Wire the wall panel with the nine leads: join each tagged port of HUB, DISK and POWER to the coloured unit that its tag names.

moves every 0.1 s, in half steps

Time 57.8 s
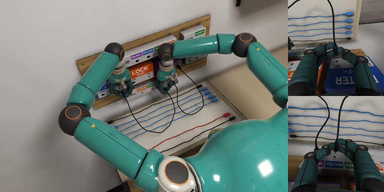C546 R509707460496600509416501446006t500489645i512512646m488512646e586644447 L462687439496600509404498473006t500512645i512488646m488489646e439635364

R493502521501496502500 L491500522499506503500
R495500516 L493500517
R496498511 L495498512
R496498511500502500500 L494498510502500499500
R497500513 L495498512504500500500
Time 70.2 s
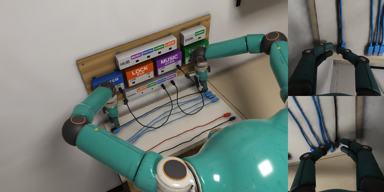C546 R556732484508599509474493596023t500479646i512520647m488519646e617649452 L445734436495600504540506408012t500514645i512485646m488485646e436650364

L500502504t500501500i500501500
L501500506501500497500
L500500504
L499502503502498499500
L501506502502498499500
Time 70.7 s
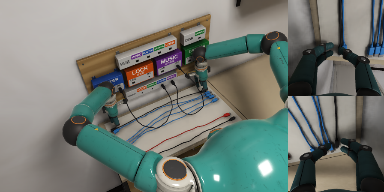C546 R556732484508599509474493596023t500479646i512520647m488519646e617649452 L445734437496600505541506409012t500515645i512486646m488486646e436650364

L501512502
L501518502
L501522502
L498516501
L498508501
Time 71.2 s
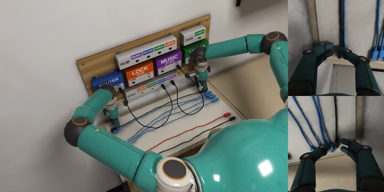C546 R556732484508599509474493596023t500479646i512520647m488519646e617649452 L445738438497600506541506409012t500515645i512486646m488486646e436653365

hold
Lt500501501
hold
Lt500502501
Lt500507501i500495500m500495500
L500502500t500518501i500487500m500487500
L501502497t500521500i500486500m500487500
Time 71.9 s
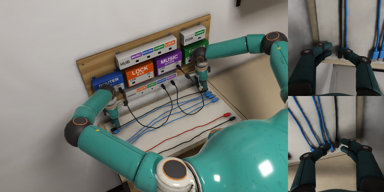C546 R556732484508599509474493596023t500479646i512520647m488519646e617649452 L445738438497600506541506409018t500517645i512482646m488482646e436653365

L502502495t500521500i500490500
L504504494t500517500
L504502494
L503502492t500508501
L503502492t500505501
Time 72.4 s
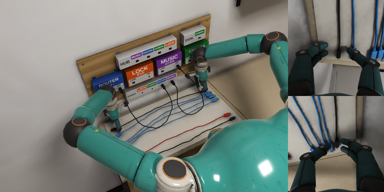C546 R556732484508599509474493596023t500479646i512520647m488519646e617649452 L445738437497600505541506409047t500536644i512472646m488472646e436652364

L504502494t500502501
L504502494t500501502
L503502492t500500502
Lt500500502
L502502495t500501501
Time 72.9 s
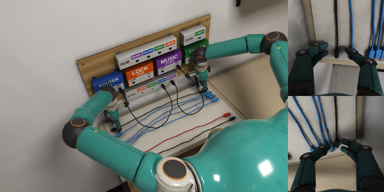C546 R556732484508599509475493596023t500479646i512520647m488519646e617649452 L446738435497600505541506409042t500532646i512472646m488472646e435652363

L502496495t500501501
L500486496e500484496
L494476496497500508500t500498500
L490474494494500514500t500497499
L493486495493500513500t500497499
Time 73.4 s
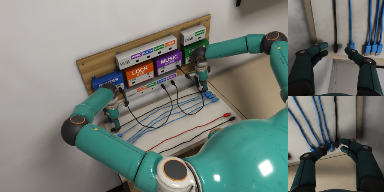C546 R556732484508599509475494596023t500479646i512520647m488519646e617649452 L445733434490599503541506409042t500531646i512472646m488472646e436648363

Lt500498499
hold
Lt500499500
hold
L500500500
Lt500496500i500504500m500503500
R501504502t500504499i500497499m500498500 Lt500489500i500511500m500511500
